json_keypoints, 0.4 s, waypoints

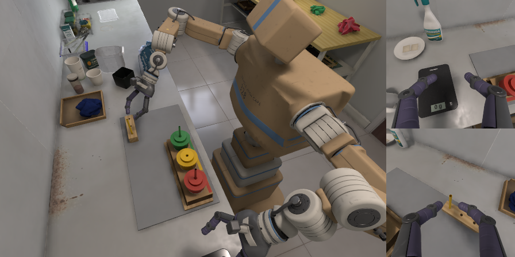R 567 -130 994, 64 37 -67, 50 -87 0, 30, tips 0 -24 146, 0 23 147. L 463 431 1067, 70 -15 -70, -20 -98 0, 55, tips 0 36 146, 0 -35 146. Base. Camera 531 510 1614, -21 -60 -77, -94 33 0
{"right": {"points": [490.0, -174.4, 1074.2, 554.7, -108.6, 993.5, 579.6, -152.3, 993.6], "thumb": [0.0, -23.8, 146.2], "index": [0.0, 23.1, 146.9]}, "left": {"points": [379.9, 449.2, 1151.7, 455.7, 394.8, 1067.4, 471.0, 468.0, 1067.1], "thumb": [0.0, 36.0, 146.0], "index": [0.0, -35.3, 146.0]}, "base": [0.0, 0.0, 0.000]}

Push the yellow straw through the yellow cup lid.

{"right": {"points": [503.0, -165.3, 1055.9, 571.2, -104.4, 975.8, 590.5, -138.5, 975.9], "thumb": [0.0, -18.8, 146.2], "index": [0.0, 17.0, 146.9]}, "left": {"points": [380.0, 449.1, 1151.6, 455.8, 394.8, 1067.3, 471.1, 468.0, 1067.1], "thumb": [0.0, 35.6, 146.0], "index": [0.0, -34.5, 145.2]}}
